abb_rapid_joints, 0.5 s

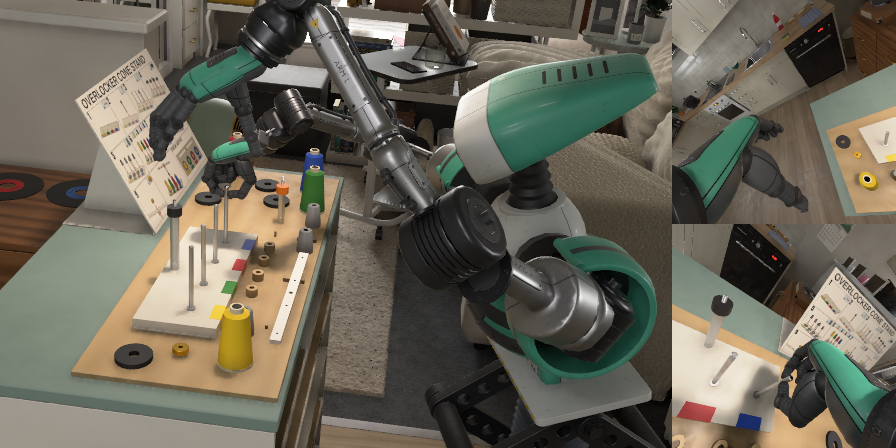R joints 85 70 -49 118 55 -96 62, 543 -331 980, 7 -4 -100, 89 -44 8, 0, tips 17 36 106, 19 54 108, 6 45 63, -10 43 56, -22 42 51. L joints 136 22 -67 62 75 -106 37, 583 121 1251, 0 0 -100, -100 0 0, 96, tips 15 12 123, 21 -106 124, 4 -106 125, -13 -107 122, -28 -104 102. Torso joints 151. Base. Camera 602 1126 1627, -17 -89 -43, -99 15 8
T_ROB_R: MoveAbsJ [85.2,70.5,-49.4,118.1,55.3,-96.1,62.2], vmax, fine, tool0;
T_ROB_R: g_MoveTo 0.0;
T_ROB_R: Set_thumb [17.2,36.0,105.8];
T_ROB_R: Set_index [18.8,54.1,107.9];
T_ROB_R: Set_middle [6.5,45.1,62.6];
T_ROB_R: Set_ring [-10.1,43.5,55.7];
T_ROB_R: Set_little [-22.4,42.3,50.9];
T_ROB_L: MoveAbsJ [136.1,21.8,-66.6,62.1,75.1,-106.2,37.2], vmax, fine, tool0;
T_ROB_L: g_MoveTo 96.0;
T_ROB_L: Set_thumb [15.1,12.0,123.1];
T_ROB_L: Set_index [21.1,-105.7,124.2];
T_ROB_L: Set_middle [4.0,-106.2,125.3];
T_ROB_L: Set_ring [-12.5,-106.9,121.5];
T_ROB_L: Set_little [-28.1,-104.4,102.2];
Set_torso [151.3];
Set_base [0.0,0.0,0.0];

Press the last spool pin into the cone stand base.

T_ROB_R: MoveAbsJ [85.1,70.5,-49.4,118.2,55.3,-96.1,62.3], vmax, fine, tool0;
T_ROB_R: g_MoveTo 64.2;
T_ROB_R: Set_thumb [16.7,-8.0,124.0];
T_ROB_R: Set_index [15.8,105.5,123.7];
T_ROB_R: Set_middle [6.5,43.6,74.3];
T_ROB_R: Set_ring [-9.9,40.3,65.1];
T_ROB_R: Set_little [-20.9,38.5,57.2];
T_ROB_L: MoveAbsJ [136.0,21.9,-66.6,62.2,75.1,-106.3,37.3], vmax, fine, tool0;
Set_base [-0.1,0.0,0.0];
